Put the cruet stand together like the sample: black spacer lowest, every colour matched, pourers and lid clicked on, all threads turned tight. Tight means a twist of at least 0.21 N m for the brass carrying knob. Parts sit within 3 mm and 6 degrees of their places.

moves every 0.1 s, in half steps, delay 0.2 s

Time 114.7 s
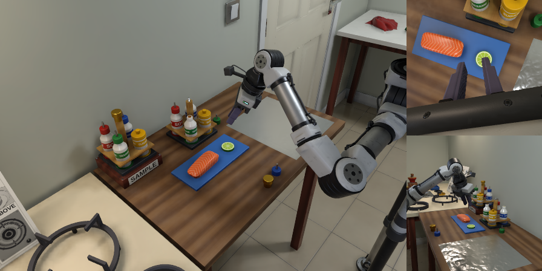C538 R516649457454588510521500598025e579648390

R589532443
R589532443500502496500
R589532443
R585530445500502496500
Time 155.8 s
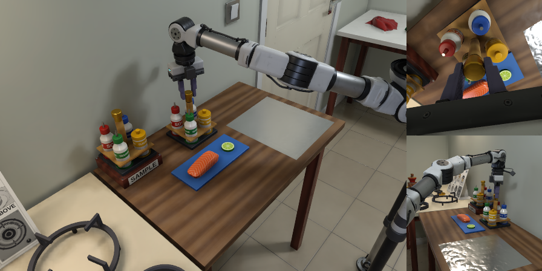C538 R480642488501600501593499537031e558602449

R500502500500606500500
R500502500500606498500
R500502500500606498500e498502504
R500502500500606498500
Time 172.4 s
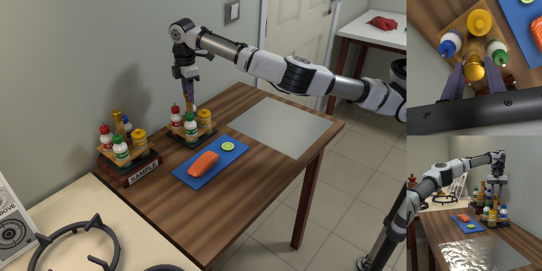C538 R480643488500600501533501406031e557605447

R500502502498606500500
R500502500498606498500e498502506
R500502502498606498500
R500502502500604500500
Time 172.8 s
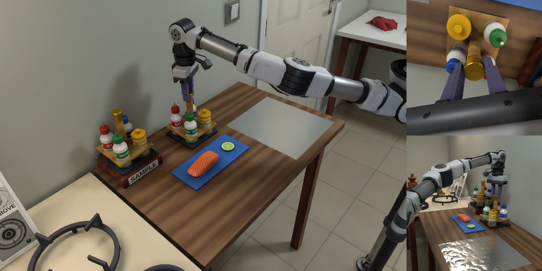C538 R480643488500600501457501410031e557606447

R500502502500606500500
R500502502500606500500e500500500
R500502502500606500500
R500502502500606500500
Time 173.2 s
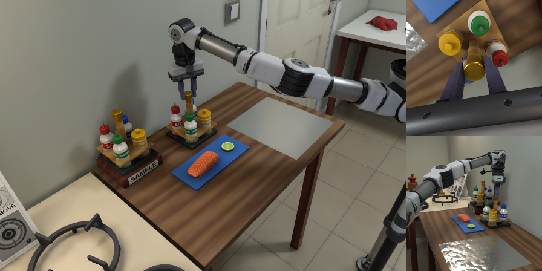C538 R480643488501600501406501466031e557607447

R500502502500606500500e498502498
R500502502500606498500
R500502502500606498500
R500502502500606498500e502500502
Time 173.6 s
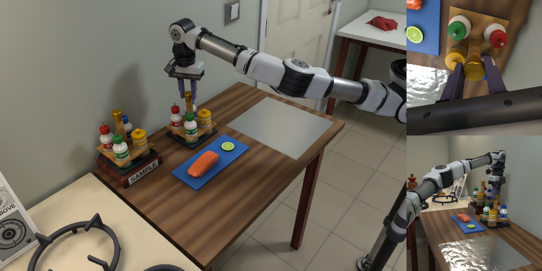C538 R480643488500600501405500532031e557607447

R500502502500606498500
R500502502500606498500
R500500502500606498500
R500500502500602498500e500500506
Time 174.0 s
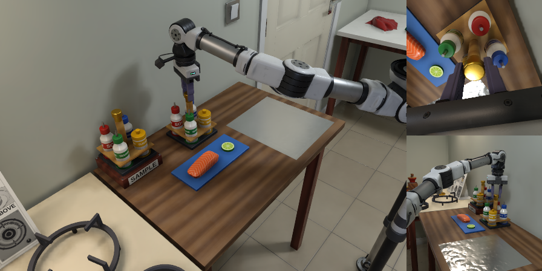C538 R480643488500600501464499593031e557608447

R500500502500570500500
R500500502500530500500
hold
hold
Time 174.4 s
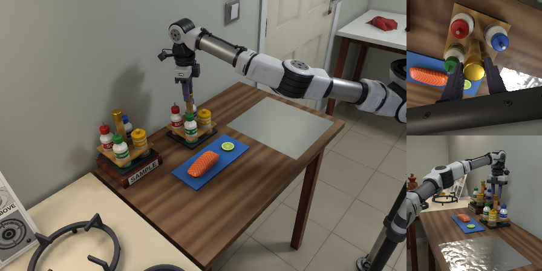C538 R480643488501600501523499597031e557608447

R500500502500500500511
hold
hold
hold
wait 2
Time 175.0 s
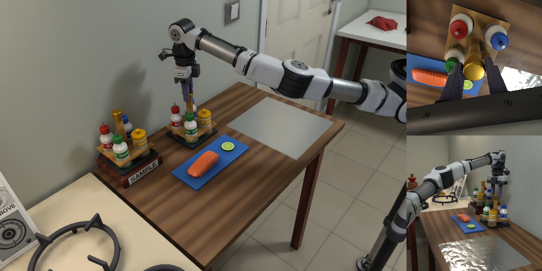C538 R480643488501600501525499597039e557608447

R500500498500496500500
R500500500500468500500
R500500500500432500500
R500500500498412500500
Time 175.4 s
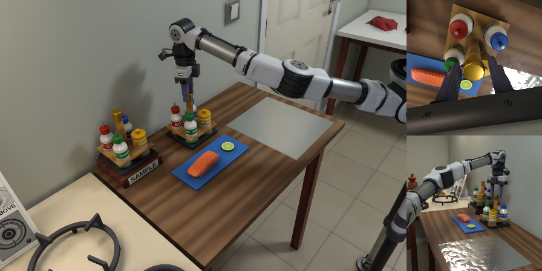C538 R480643488501600501521499598042e557608447

R500500500498408500500e504494502
R500500500500408500500
R500500500500408500500
R500500500500408500500
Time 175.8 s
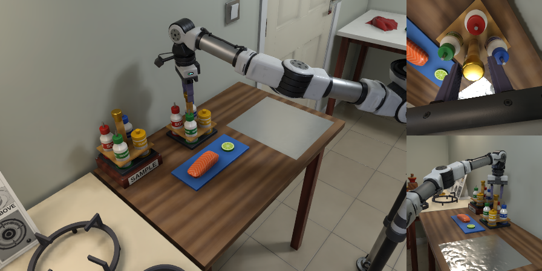C538 R480643489501600501459500591042e557608448

R500500500500408502500e500494496
R500500500500408502500
R500500500500410500500
R500500500500438500500
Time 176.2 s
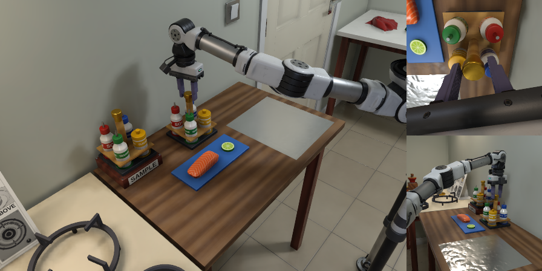C538 R480643489501600501415500553042e557608447

R500500500500474500500
R500500500500494500500
R500500500500500500480
hold
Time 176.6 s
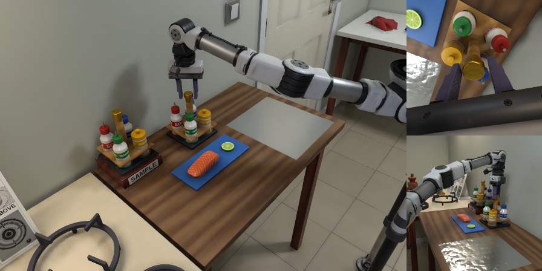C538 R480643488500600501401500510042e557608447

hold
hold
hold
hold
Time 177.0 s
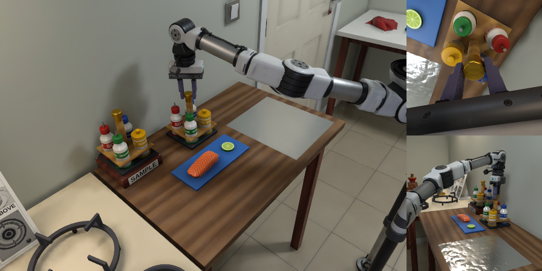C538 R480643488501600501401500510031e557608447

hold
R500502500500512500500
R500504500500530500500e500496498
R500504500500560500500
R500504500500586500500
R500504500500580500500
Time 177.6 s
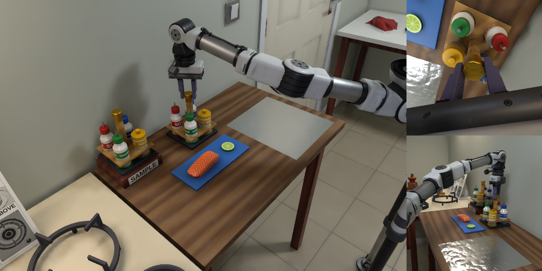C538 R480643488500600501401500517031e557607447

R498504500500558500500
R498504500500542500500
R498504500500538500500e500496502
R498504500500538500500
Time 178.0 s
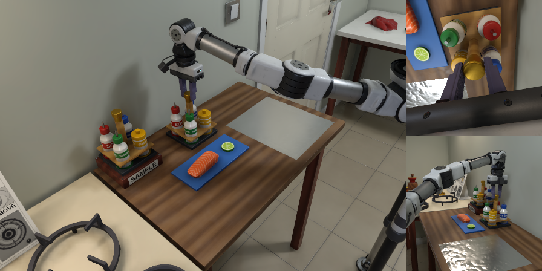C538 R480643488500600501426500567031e557608447

R498504500500538500500
R498504500500538500500
R498504500500538500500
R498504500500526500500
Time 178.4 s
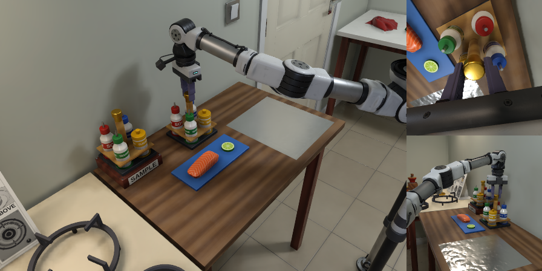C538 R480643488500600501447499585031e557608447

R498504500500512500500
hold
hold
R500502500500500500500
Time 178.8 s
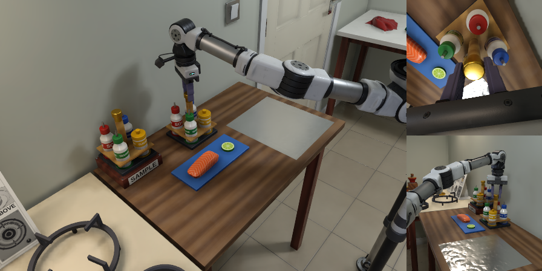C538 R480643488500600501462499593031e557608447

hold
hold
hold
R500500500
hold
hold
hold
R500500500500500500511
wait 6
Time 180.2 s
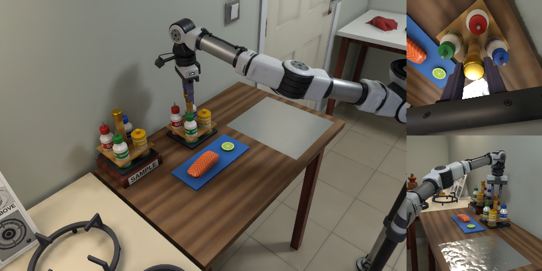C538 R480643488500600501463499593031e557608447

hold
hold
R500490500
R498478500500502500500
R498456502
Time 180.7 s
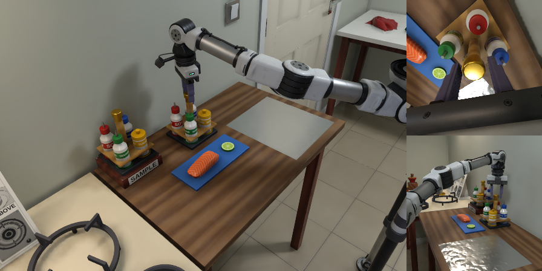C538 R480643488500600501463499593042e557608447

R500438502
R508436500
R516446497498500500540
R538454492500500500540
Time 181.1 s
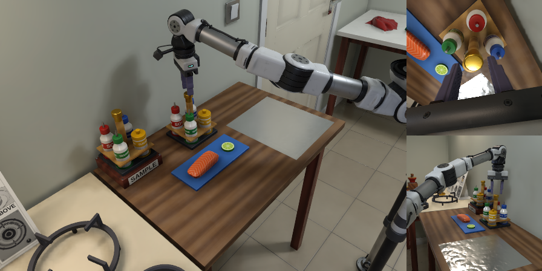C538 R480635488501600501463499593042e558605452

R563460486500500500540e515472407
R575464480500500500540e522472397
R579470481500500498540e523478413
R563480486502500498540
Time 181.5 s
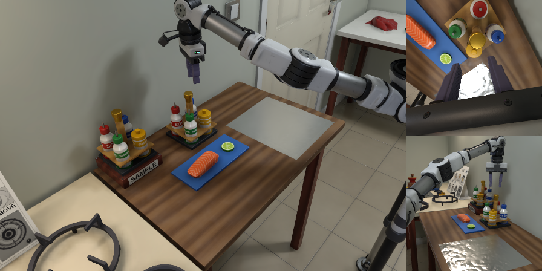C538 R486625488500600501464499593042e560599444

R541490490502500498536
R522496495
hold
hold
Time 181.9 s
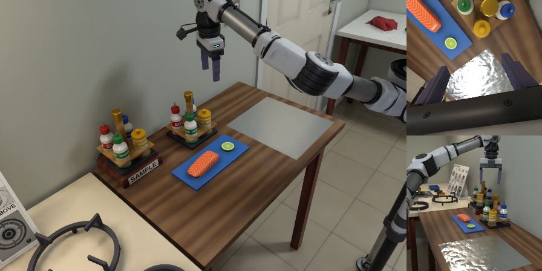C538 R501619484500600501464499593082e564596430

hold
hold
hold
hold
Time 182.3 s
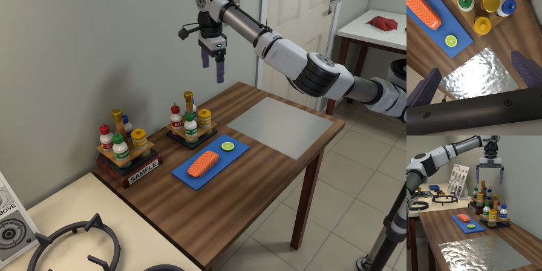C538 R502619484501600501464499593110e564596429

hold
hold
hold
hold
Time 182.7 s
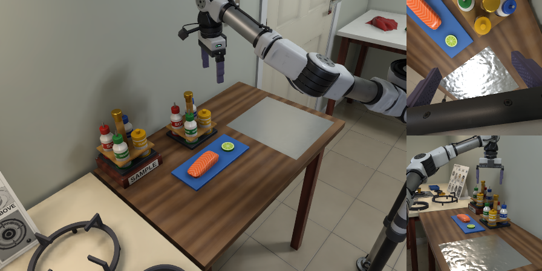C538 R502619484501600501464499593110e564596429

hold
hold
hold
hold
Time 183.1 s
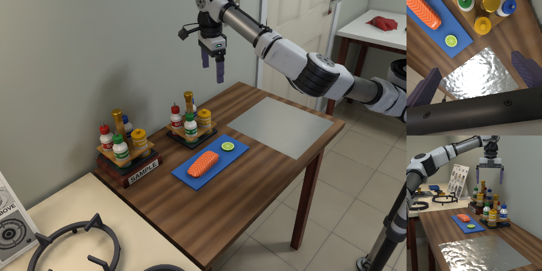C538 R502619484501600501464499593110e564596429

done
